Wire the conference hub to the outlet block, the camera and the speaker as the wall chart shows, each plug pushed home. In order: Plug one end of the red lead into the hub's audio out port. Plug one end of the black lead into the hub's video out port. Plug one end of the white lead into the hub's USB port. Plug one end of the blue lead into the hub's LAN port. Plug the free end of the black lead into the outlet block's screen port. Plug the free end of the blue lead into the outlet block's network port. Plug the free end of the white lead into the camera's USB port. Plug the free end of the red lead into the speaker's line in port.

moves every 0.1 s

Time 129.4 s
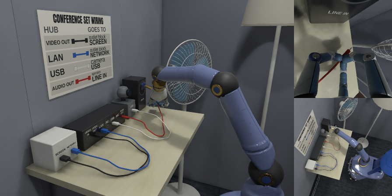C517 R516600537499579561586470540002t500490632i505503629m492506633e569549438

R500485500510487501500t500506496i496498498m508494494
R499485500511485501500
R499486501509484501500
R498488501507482502500
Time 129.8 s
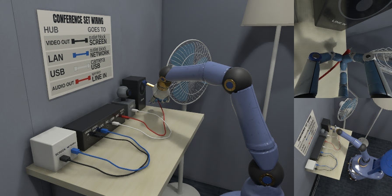C517 R515594538484570570576464554002t500490632i505503629m492506633e577544433

R499492502504481502500t500507496i495497497m509494493
R500496502502481501500
R499498502501480500500t500508495i494497496m510493492
R499499502500480500500t500509494i493496495m511492491
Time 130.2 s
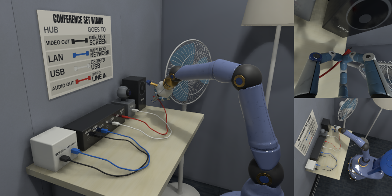C517 R514592538464567565558462572002t500490633i505503629m492506633e585541434

R499500503499480500500i492495495m512491490
R499500503498480499500
R498500503497480499500
R498500502497479499500
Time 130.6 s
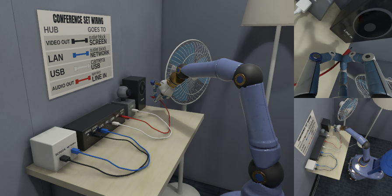C517 R513592539448569550535464586001t500490633i505503630m492506634e589542439

R497501503497479498500
R497504503497481497500
R495510504497484498500
R493515504498487498500t500509494i493496495m511492491
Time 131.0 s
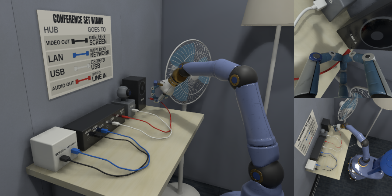C517 R511595540440573533511466593001t500490633i505503630m492506634e589544447

R492518505499491498500t500507495i495497497m509493493
R491517504499495499500
R492511503
R494505502
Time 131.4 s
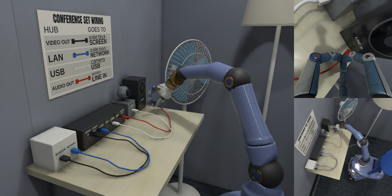C517 R507601542439574529504467594001t500490633i505503630m492506634e586548453

hold
hold
hold
R498500502499501499500
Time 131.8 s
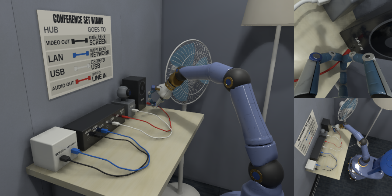C517 R507601542439574529504467594001t500490633i505503630m492506634e586548453

R496500503499501497500
R495501503499501496500
R495501502499502497500
R494500502499502498500
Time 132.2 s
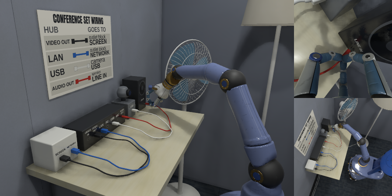C517 R505601543443577529505468595001t500490633i505503630m492506634e583550455

R494499502
R493500503
R493500504
R493500503
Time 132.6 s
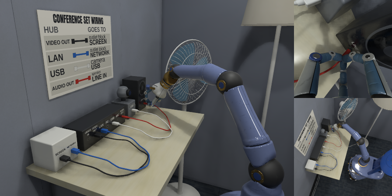C517 R502601544444578529505469595001t500490633i505503630m492506634e580551457

R491500504t500509494i494496496m511493491
R491500504i493496495m512492490
R490500504t500511493i492496494m513492489
hold
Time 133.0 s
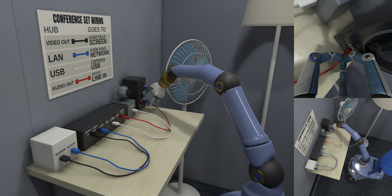C517 R501601545444578528505469595001t500490633i504502630m491505634e579553459

hold
R498501500
R502501499
R502501499
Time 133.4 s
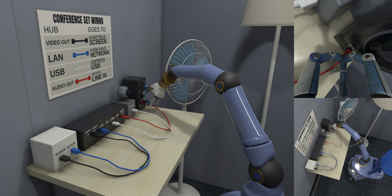C517 R501601545444578529505469595001t500491633i505503630m492506634e579552458

Rt500509494i493496495m511492490
Ri494496496m510492491
Ri493496495m511492490
Rm512492490
Rt500506495i496498497m508494492
Rt500499497i503502500m501498496
Rt500495499i508504502m495501498
Rt500494500i509505503m494501499
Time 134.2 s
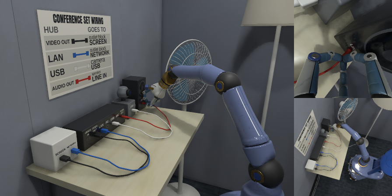C517 R501601545444578529505469595007t500488632i509505630m490506632e579552458

R500499500t500494501i508504503m494502501
Rt500497501i504502502m498501501
Rt500499500i501501500
Rt500501500
R502499499
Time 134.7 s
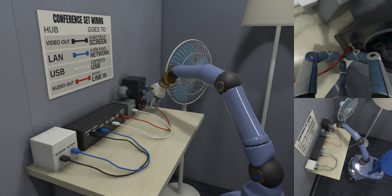C517 R501601545444578529505469595016t500484633i513508632m486508633e579552458

R505498498
R508495496501499502500
R512491495502499504500t500497500i502501500m498502500
R517483493503500506500i503501500m497502500
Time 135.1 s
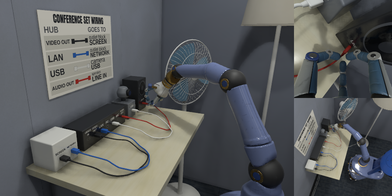C517 R505598543441575530506467594018t500483633i514508632m486508633e583550455

R520476491503500507500i502501500
R523469489504500508500t500494500i506503501m494503500
R525464489504500508500t500488501i510506500m490506500
R526461488503500507500t500485503i514508504m486508504
